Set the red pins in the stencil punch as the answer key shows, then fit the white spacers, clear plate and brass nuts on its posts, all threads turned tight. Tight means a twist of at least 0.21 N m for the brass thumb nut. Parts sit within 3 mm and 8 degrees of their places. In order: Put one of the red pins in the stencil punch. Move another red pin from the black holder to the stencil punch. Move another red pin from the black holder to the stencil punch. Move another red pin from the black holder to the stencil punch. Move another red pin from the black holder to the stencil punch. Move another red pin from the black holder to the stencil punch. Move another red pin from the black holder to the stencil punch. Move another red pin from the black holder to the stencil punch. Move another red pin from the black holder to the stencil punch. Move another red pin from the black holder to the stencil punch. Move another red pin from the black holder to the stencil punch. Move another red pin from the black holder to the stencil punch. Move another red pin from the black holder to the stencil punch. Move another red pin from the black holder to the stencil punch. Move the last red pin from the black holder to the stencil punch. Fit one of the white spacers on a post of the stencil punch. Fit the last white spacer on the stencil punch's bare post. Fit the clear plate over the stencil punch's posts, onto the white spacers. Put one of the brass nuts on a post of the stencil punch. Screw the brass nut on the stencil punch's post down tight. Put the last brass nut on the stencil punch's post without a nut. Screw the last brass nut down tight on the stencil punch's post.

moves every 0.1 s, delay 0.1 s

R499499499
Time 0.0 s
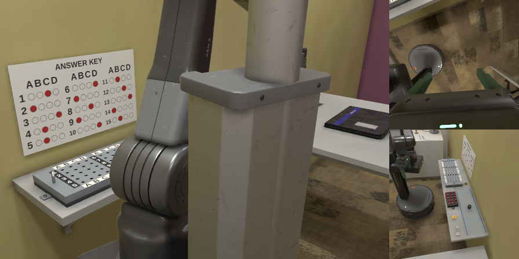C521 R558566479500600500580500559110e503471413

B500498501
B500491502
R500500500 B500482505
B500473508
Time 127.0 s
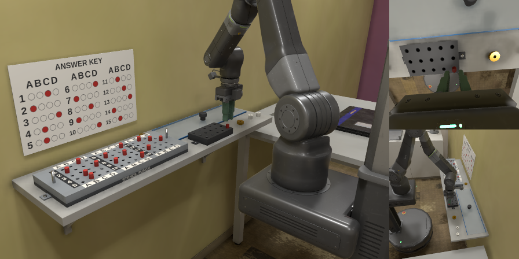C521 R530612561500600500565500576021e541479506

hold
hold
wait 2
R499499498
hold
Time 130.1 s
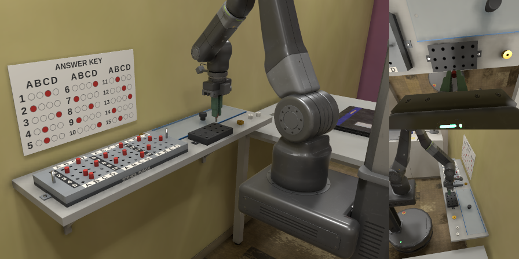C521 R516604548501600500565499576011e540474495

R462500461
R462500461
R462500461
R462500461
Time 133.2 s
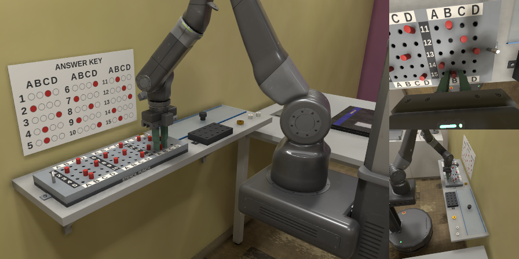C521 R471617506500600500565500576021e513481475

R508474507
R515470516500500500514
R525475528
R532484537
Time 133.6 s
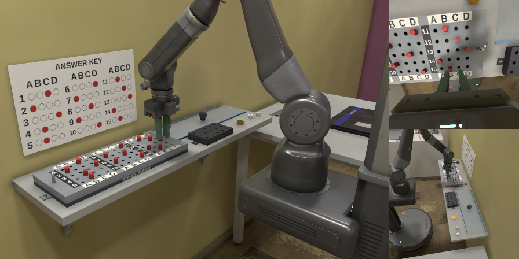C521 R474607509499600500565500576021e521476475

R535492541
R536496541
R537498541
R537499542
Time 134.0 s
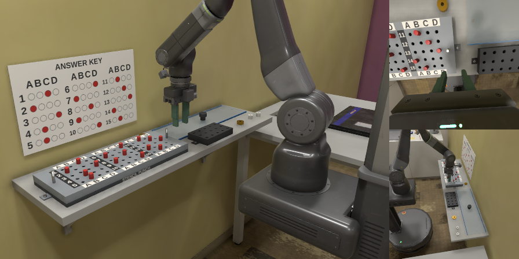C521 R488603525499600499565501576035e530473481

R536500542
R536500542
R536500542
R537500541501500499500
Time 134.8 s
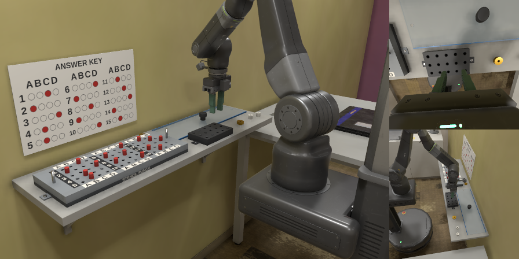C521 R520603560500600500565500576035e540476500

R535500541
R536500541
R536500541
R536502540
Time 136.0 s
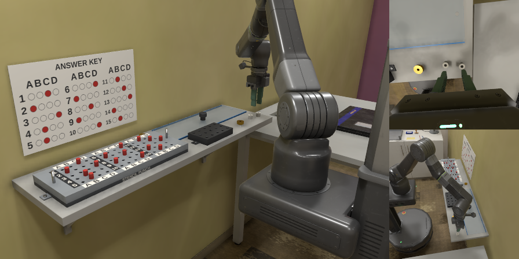C521 R565613611500600500565500576035e558499537

R505508504
hold
hold
hold
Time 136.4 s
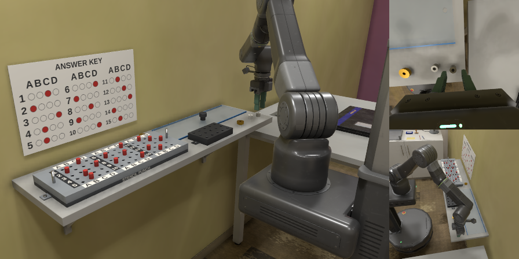C521 R568617615500600500565500576035e560503540

hold
hold
R499498499
R499498498
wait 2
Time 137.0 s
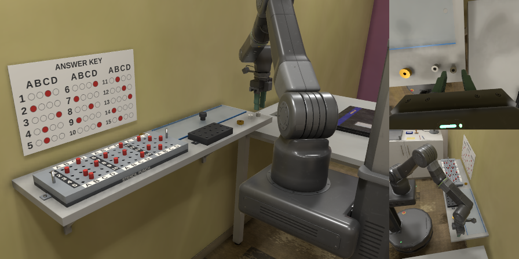C521 R568617614500600500565500576035e559503540

hold
R499508499
R499516499
R499518499
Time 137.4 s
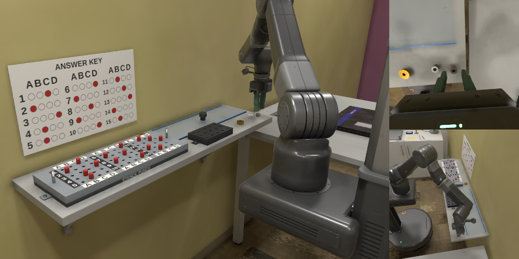C521 R568619614500600500565500576035e559503541

R500513499
R500507499
hold
hold
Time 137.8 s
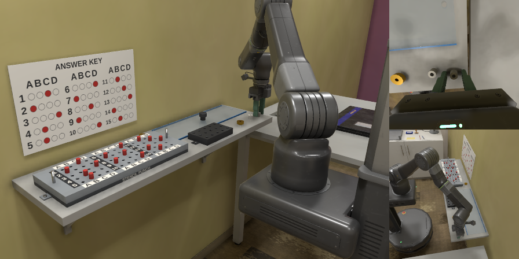C521 R568625615500600500565500576035e559507543

R500499498500500500473
hold
hold
hold
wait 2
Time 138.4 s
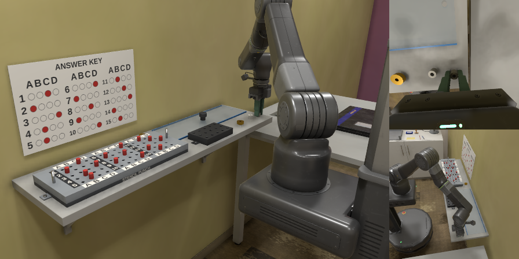C521 R567625614500600500565500576018e559507543

R500497499
R500491499
R498482497500499500500
R491470490500497500500
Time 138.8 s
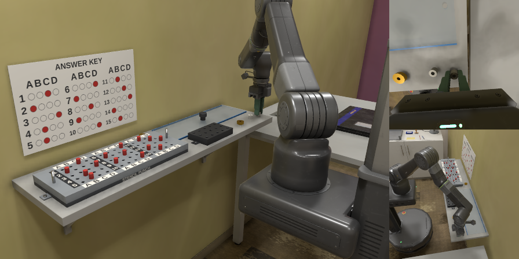C521 R567622614500600500565500576018e559506543

R482463482500495500500
R473466473500493500500
R467474467500491500500
R463482463500489500500
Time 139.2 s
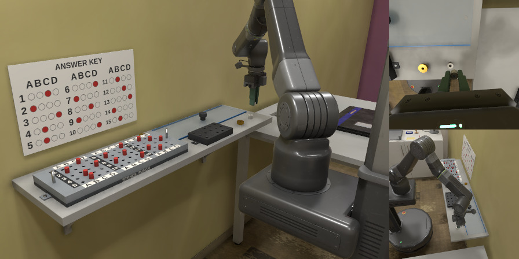C521 R558609606500600500558500581018e556496533

R462488461500489500500
R461492461500489500500
R461495461500490501500
R460497461499490501500
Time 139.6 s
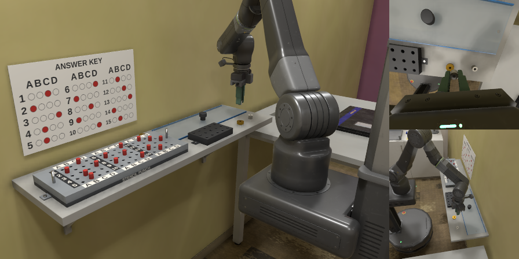C521 R541604591500600501544499590018e548487521

R460498461499489500500
R460499460500489500500
R461499460500489500500
R461499460500489501500
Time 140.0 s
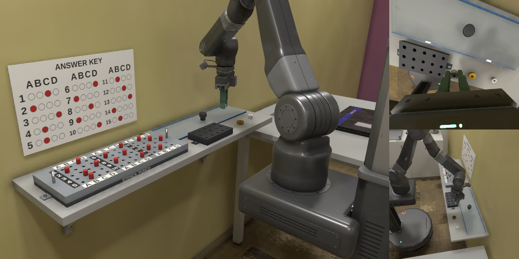C521 R524604575500600500530499596018e541482511

R461499461500490501500
R461499461499490500500
R460499461499489500500
R460499461500489501500
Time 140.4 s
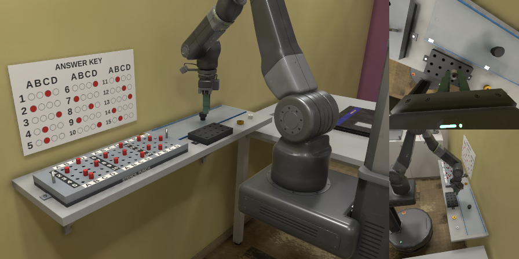C521 R507604559500600500514500599018e534479501

R461499461500490501500
R461500461500490500500
R461500462500490500500
R462500462499491500500
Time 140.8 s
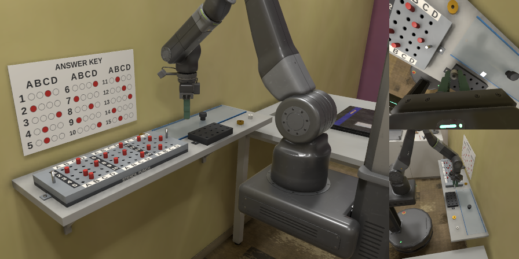C521 R489604543500600501499499600018e527478492

R465501465499493501500
R474504474
R484505483
R493503492
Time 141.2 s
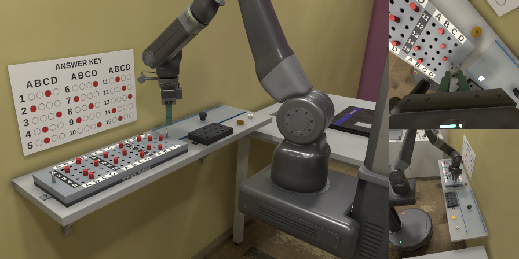C521 R475605530500600500491500600018e521479486

R498500497500500500500
hold
hold
R502500500
hold
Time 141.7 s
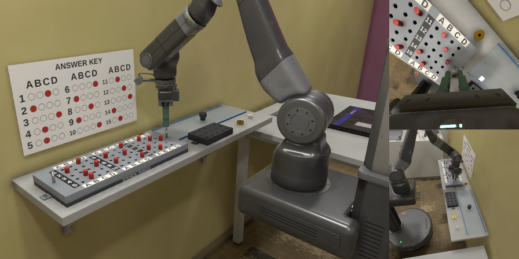C521 R474606529500600500491500600018e519479485

R501500500
R501500500
R501502500
R502504500
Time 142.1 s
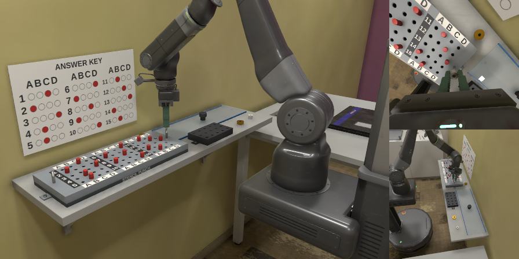C521 R474606529500600500491500600018e519479485

R501505500
R501505500
R501505500
R501505499
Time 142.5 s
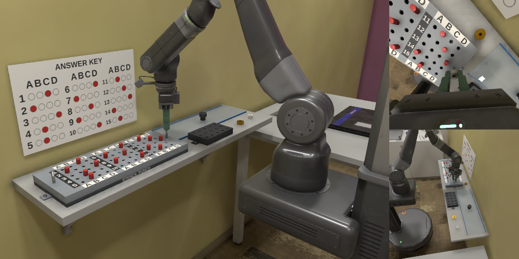C521 R474609530500600500491500600018e518480486

R501505499
R501505499
R501505500
R501505500
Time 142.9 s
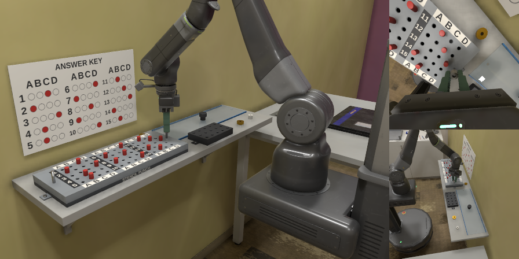C521 R474611529500600500491500600018e516481487

R501506500
R501505499
R501505499
R501505500
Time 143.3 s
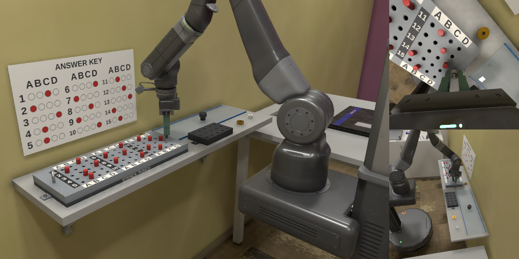C521 R474614529500600500491500600018e515483488

R501505500
R501505500
R501505499
hold
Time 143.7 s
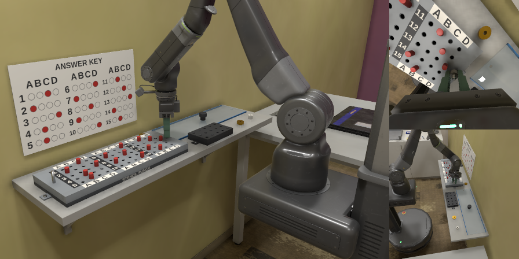C521 R474616529500600500491500600018e514484488

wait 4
R501499500
R502500500
hold
hold
R502500500500500500512
hold
hold
hold
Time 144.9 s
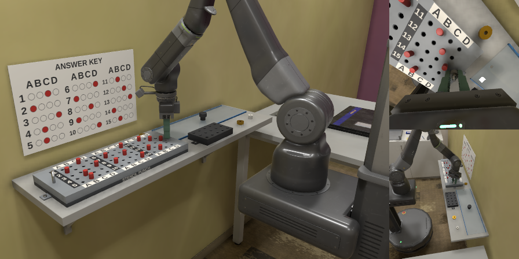C521 R474617529500600500491500600018e513484489

hold
hold
R500496500
R500489500
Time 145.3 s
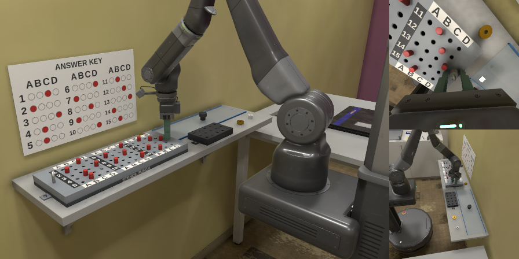C521 R475617530500600500491500600030e513484489

R502480501
R506469504500501500500
R513465511500503500505
R524470521500506500500
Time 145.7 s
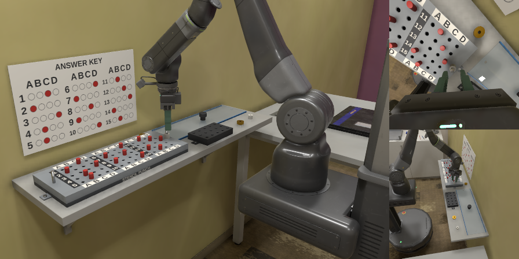C521 R476607531500600500492500600030e518480487

R533479530500508500500
R537487535500510500500
R539493536500511500500
R539497537500512500500
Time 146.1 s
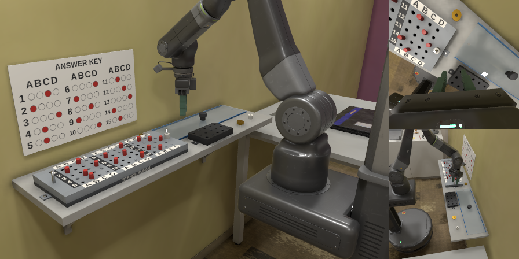C521 R490599544499600500505500600035e529476489

R539498537501512499500
R540499536501511499500
R540500536500511500500
R539500536500511500500
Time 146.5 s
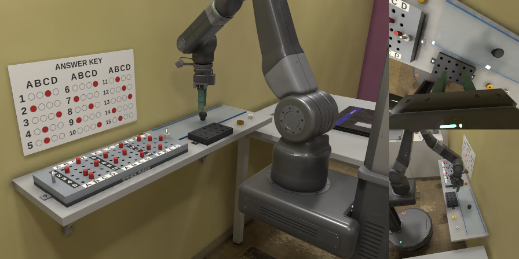C521 R507598559500600500521500598035e535476496

R539500536501511500500
R539500536501511499500
R539502536500511499500
R538503536500511500500
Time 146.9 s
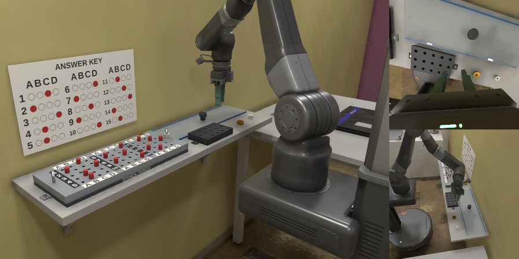C521 R524599575500600500537500593035e541479506

R538506535501512500500
R538508535501512500500
R537512534500511500500
R537516534500511499500
